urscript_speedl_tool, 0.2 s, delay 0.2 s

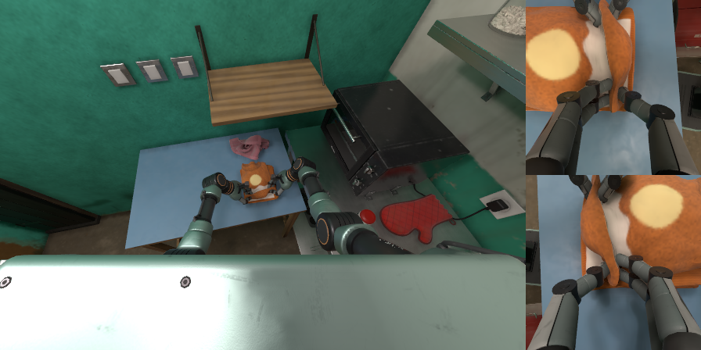R 46 815 387, -52 85 -1, -15 -9 98, 4, tips 0 -11 146, 12 10 147, -12 11 148. L -69 815 351, 50 85 15, 15 9 -98, 4, tips 0 12 147, 12 -8 148, -12 -9 148. Base. Head 0 60. Camera 870, 0 87 50, 100 0 0

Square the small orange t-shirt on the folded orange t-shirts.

speedl(in_tool([0.018, 0.006, -0.040, -0.10, 0.03, -0.06]), a=5) # right
rq_move(255) # right
set_thumb([0.000, 0.000, 0.000]) # right
set_index([0.000, 0.000, 0.000]) # right
set_middle([0.000, 0.000, 0.000]) # right
speedl(in_tool([0.021, -0.020, -0.037, 0.10, -0.03, 0.06]), a=5) # left
rq_move(255) # left
set_thumb([0.000, 0.000, 0.000]) # left
set_index([0.000, 0.000, 0.000]) # left
set_middle([0.000, 0.000, 0.000]) # left
set_base([0.000, 0.000, 0.00])
set_head([0.00, 0.00])
